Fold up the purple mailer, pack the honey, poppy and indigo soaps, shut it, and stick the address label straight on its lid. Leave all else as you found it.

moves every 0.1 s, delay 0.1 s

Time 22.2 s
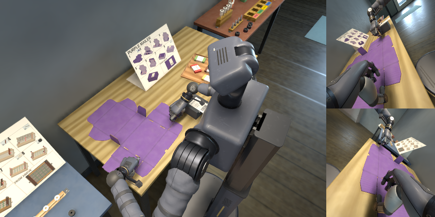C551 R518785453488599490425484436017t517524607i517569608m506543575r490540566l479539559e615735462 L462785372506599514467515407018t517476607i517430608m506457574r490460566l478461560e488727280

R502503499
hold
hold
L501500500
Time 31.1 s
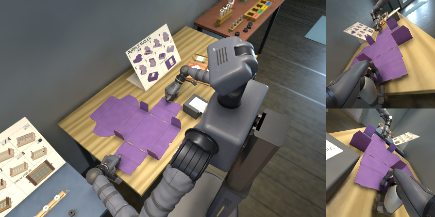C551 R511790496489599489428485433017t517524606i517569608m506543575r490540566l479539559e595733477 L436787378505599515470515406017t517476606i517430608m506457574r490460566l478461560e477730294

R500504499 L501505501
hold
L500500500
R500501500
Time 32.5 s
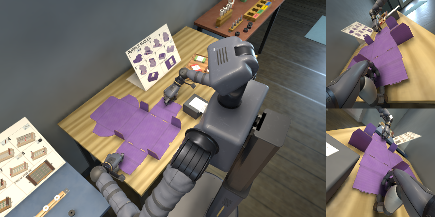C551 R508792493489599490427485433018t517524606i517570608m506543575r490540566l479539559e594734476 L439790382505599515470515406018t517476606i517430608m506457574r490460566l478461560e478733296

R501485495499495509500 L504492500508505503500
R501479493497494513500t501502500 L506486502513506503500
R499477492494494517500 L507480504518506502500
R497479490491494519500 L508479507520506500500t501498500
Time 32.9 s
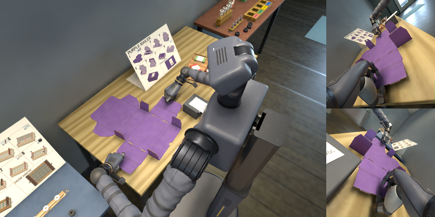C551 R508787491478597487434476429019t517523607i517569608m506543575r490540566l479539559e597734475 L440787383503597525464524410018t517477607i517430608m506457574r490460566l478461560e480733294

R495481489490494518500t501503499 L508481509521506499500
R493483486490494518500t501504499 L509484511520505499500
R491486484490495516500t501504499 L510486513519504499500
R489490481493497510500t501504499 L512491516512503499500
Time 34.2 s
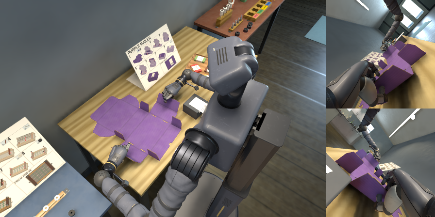C551 R502774480449579467456443431016t517525607i517569608m506543575r490540566l479539559e595739468 L447774393508579560456557431017t517476606i517430608m506457574r490460566l478461560e487739297

R497509498508500495500i501495500 L500509503491500505500
R498511499510500493500i500495500 L500511503489500507500i500505500
R498510499510500494500i500495500 L501511502490500507500i501505500
R499507499507500496500i500495500 L500507501493500505500i501505500
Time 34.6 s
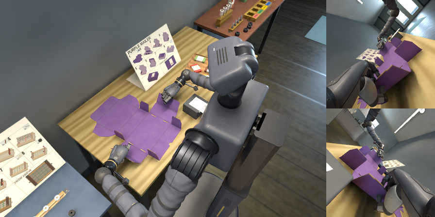C551 R501777480454585476453453425014t517524606i518563608m506543575r490540566l479539559e596738469 L447777394503586552453547425015t517476606i518436608m506457574r490460566l478461560e485738297

R500503500504500498500i501495500 L500503500496500502500i501505500
R500501501503500498500i501495500 L500502499497500501500t499500500i500505500
R500501501i501495500 L500502499498500501500i500505500
R500501501502500499500i500495500 L499501499498500501500i501505500
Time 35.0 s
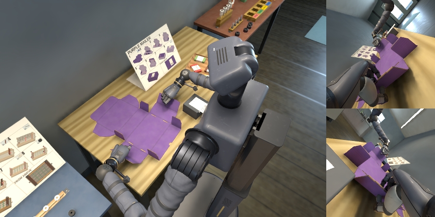C551 R502779480458589482451462422011t517524606i519557608m506543575r490540566l479539559e597738470 L447779394498589545451538422012t517476606i519442608m506457574r490460566l478461560e484737296

R501501501502500499500t500502500i500499499m500500499 L499501499498500501500i501505500
R501501501502500499500t501508498i501495496m500500498r500500498l500501499 L499501498498500501500t500498500i500501499l500500499
R501501502502500499500t501515495i502489492m500500497r500500497l501500498 L499501498498500502500t501492498i501505496m500500498r500500498l500500498
R501501502502500498500t502518492i503486490m500500497r500500497l501500497 L499501498498500502500t502485495i502510492m500500497r500500497l501500497
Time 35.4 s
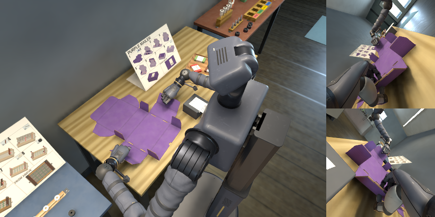C551 R502780481460590485450464421007t517526606i519553607m506543574r490540565l479539559e597737470 L446780393497590543450536421009t516476606i519447608m506457574r490460566l478461560e483736296

R501501501502500499500i502491493m500500497r500500497l501501497 L500501499498500501500t502482493i503514490m500500497r500500497
Rt502516493i503486492m500500497r500500497l501500497 Lt502487495i502509494m500500497r500500497l501499497
R500500500m500500497l500500498 Lt502484493i503514492m500500497r500500497
Rt502515491i503485490m500500497r500500497l500500498 Li503515491m500500497l500500498
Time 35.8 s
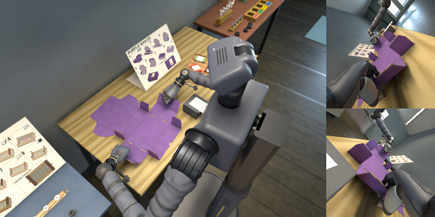C551 R502780482461591487450467420000t518534605i520549605m506544570r490540562l479540555e598737471 L446780392495591540449533420000t518466605i520452604m506457571r490460563l479461557e483735296

Rm500500497l500500498 Lt502485491m500500497r500500497l500500498
Li504515488m500500497l500500498
Rt502516489m500500497r500501497l500501498
R499499499500501499500 L501499501t502484489m500500497r500499497l500499498
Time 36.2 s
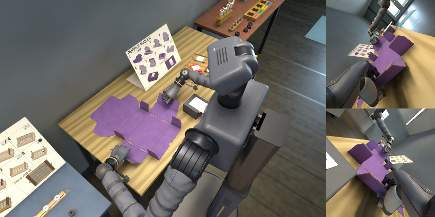C551 R502780482461591487450467420000t518534607i520548606m507544566r490541560l479539553e598737471 L446780392496591540449533420000t518466607i520452606m506457566r490459561l479460554e483735296

R497490495502501498500 L503491504498500501500
R494481491504500498500m500501498r500501497l500501499 L505482509496499502500
R492478488505500497500 L508478512495499503500m500499498r500499497l500499499
R491479486505501497500 L509479515495499504500
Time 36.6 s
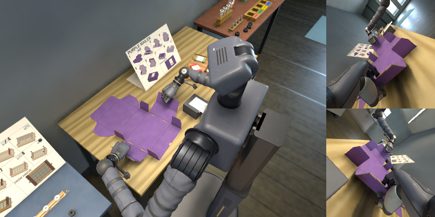C551 R501775480464593491449472419000t518534607i520548606m507544563r490543558l478541551e598736472 L447775394494593537449528419000t518466607i520452606m507456564r490458559l478459552e481734295

R490481484506501496500 L510481517494500504500
R489482482507501496500 L511482518493500504500
R488484481508501495500 L512484519492499505500
R487487480509500494500 L513487520491499506500
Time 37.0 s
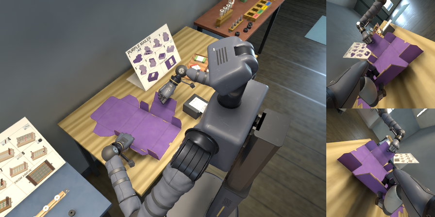C551 R497767473470595500447484417000t518534607i520548606m507545563r490544557l478541551e597734475 L451767401488595527447517417000t518466607i520452606m507455563r490456557l478458551e477733298

R486490478510500494500 L514489522490500506500
R486492477510501494500 L514492523490500507500
R486494478510501494500 L513494522490499507500
R488496480510500494500 L512496519490499506500
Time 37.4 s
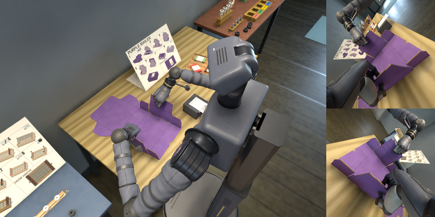C551 R491763465479597515447502415000t518534607i520548606m507545563r490544557l478541551e589735477 L457763409478597512446498416000t518466607i520452606m507455563r490456557l478458551e471734309

R492498487507500496500i503485488l500501500 L508498513493499504500
R496499494503501498500 L504499507497499502500
R499499497
L502499500501500500500
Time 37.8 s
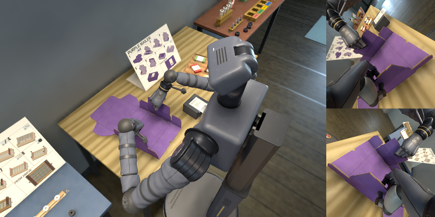C551 R489763460485596524447513416000t518534607i520548606m507545563r490544557l478542551e581735477 L459762414472596503447487416000t518466607i520452606m507455563r490456557l478458551e469735319

L501500500
hold
Rt501513494i502488491 Lt501487494i503512491
Rt500504497i501496497 Lt500496497i501504497
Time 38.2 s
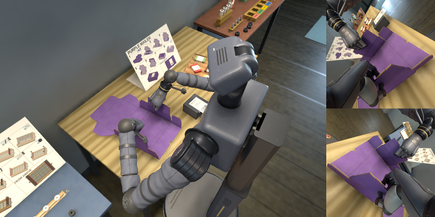C551 R489762460485596524447513416000t518534607i520548606m507545563r490544557l478542551e581735477 L459762414472596504446488417000t518466607i520452606m507455563r490456557l478458551e469735319

R500500500t500499500i500501500r500500501 Lt500501500i500499500r500500501
Rt500498499i500502500r500500501 Lt500502499i500498500r500500501
Rt500497499i500503501 Lt500504500i499497501
Rt500496500i499505501 Lt500504500i499496501
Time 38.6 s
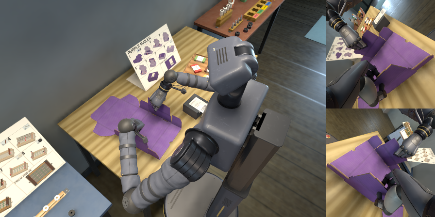C551 R489762460485596524447512416001t518531608i520549606m507545563r490544557l478542551e581735477 L459762414472596504447488416001t518469608i520451606m506455563r490456557l478458551e469735319

Rt499490499i498517501m500498504r500499502l501498502 Lt499510499i498483501m500501505r500501502l501502502
Rt498488497i498518500m500499505r500497507l501497504 Lt498512497i498481500r500503504l500501502
Rt497488497m500499510r500498504l500499504 Lt497512497i498486500m500502506r500501504l500502506
Rt498492498i499506500m500500507r500497504l500499503 Lt498508498m500500506
